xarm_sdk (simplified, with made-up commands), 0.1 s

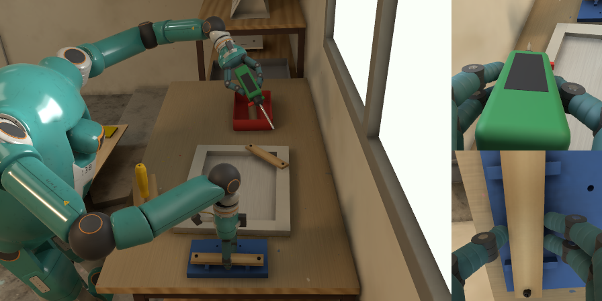R 549 -258 42, -1 1 -100, 2 100 1, 30, tips 0 -25 146, 12 23 147, -12 22 147. L 605 189 295, 47 -67 -57, -88 -30 -38, 35, tips 0 27 144, 12 -26 146, -12 -26 146. Base. Camera 623 -1105 870, -7 85 -52, 100 5 -5
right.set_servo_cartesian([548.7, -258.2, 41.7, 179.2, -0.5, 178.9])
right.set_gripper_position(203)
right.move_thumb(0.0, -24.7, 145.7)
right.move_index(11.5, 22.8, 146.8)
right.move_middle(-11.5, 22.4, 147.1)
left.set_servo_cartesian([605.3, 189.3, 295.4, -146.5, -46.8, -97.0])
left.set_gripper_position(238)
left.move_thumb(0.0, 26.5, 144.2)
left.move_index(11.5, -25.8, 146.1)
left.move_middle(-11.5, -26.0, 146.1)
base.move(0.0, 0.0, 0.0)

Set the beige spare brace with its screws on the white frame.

right.set_servo_cartesian([548.5, -258.3, 41.6, 179.2, -0.5, 178.8])
right.set_gripper_position(90)
right.move_thumb(0.0, -12.9, 142.6)
right.move_index(11.5, 18.0, 145.2)
right.move_middle(-11.5, 14.3, 144.6)
left.set_servo_cartesian([605.0, 189.3, 296.3, -146.5, -46.8, -97.0])
left.set_gripper_position(137)
left.move_thumb(0.0, -6.7, 129.8)
left.move_index(11.5, 2.0, 135.3)
left.move_middle(-11.5, 1.7, 135.3)
base.move(0.1, 0.2, 0.0)
